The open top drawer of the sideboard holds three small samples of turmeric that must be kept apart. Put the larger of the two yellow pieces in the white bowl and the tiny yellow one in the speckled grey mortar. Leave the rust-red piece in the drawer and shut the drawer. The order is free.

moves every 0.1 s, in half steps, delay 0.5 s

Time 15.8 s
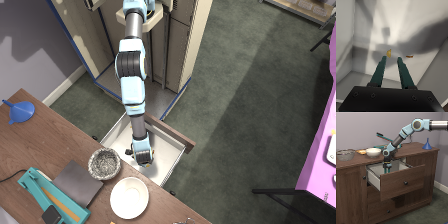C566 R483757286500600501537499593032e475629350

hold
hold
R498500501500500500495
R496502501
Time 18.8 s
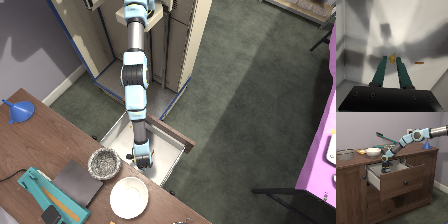C566 R483770283500600500537500593027e476650353

hold
R500500500500500500497
hold
hold
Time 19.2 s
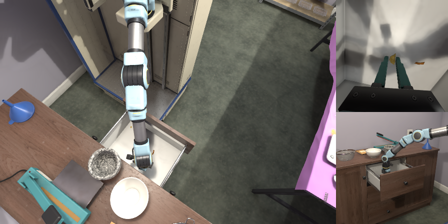C566 R483770283500600500537500593021e476650353

R500500500500500500496
R498500501500500500508
hold
hold
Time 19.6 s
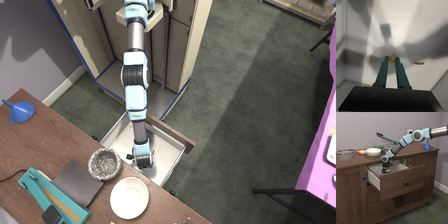C566 R483770283500600500537500593018e476650353

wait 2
R502488506500502500500
R506472511499504498500
R510444513496508498500
R511422517496512498500
R510400515493516498500
R508390514492520496500
R505386506491524495500
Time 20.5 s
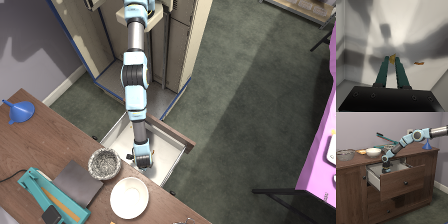C566 R483768284500600500537500593018e475644352

R500386500491524495500
R497384492489524496500
R495386487489526496500
R492388483489526496500
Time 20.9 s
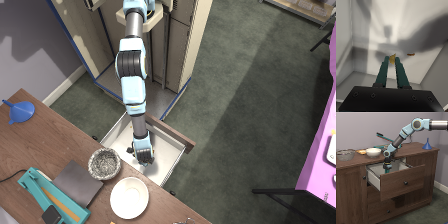C566 R485754286501600495545504589018e475624350

R487388477488526494500
R484392467488526494500
R481398454488526494500
R479408438488526494500
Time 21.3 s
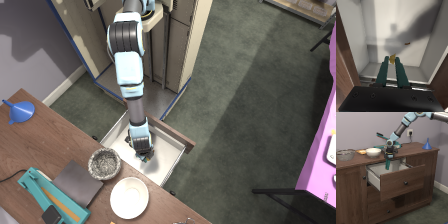C566 R486730286504599487560509579018e475599354

R472422423489526496500
R470446409489524496500
R471468401489520496500
R470488407490516497500
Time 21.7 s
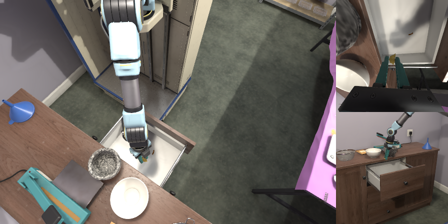C566 R483703279504597476576513563018e474579362

R476498417493514498500
R483504440493510498500
R488504459494506499500
R492502476
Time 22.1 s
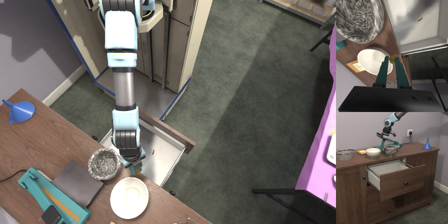C566 R477689262502595468587514547018e474585359

R497502487497502500500
hold
R500498500
hold
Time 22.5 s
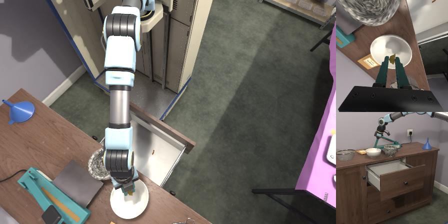C566 R472689246501593464591514538018e473600354

hold
R500508500
R500520500
R499538498498500501500
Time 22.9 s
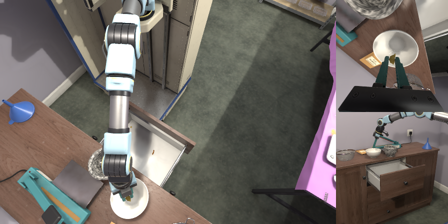C566 R471690243500593462592515537018e472603353

R500550497
R502558496
R502552496497500500500
R502544499
R500532500
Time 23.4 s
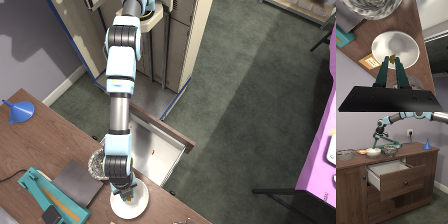C566 R471693243500593463592515537018e472605353

R500520500
R500514500
hold
hold
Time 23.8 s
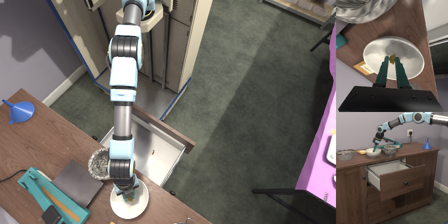C566 R472706242500592461592515537018e473615351

hold
R498498501500500500510
hold
hold
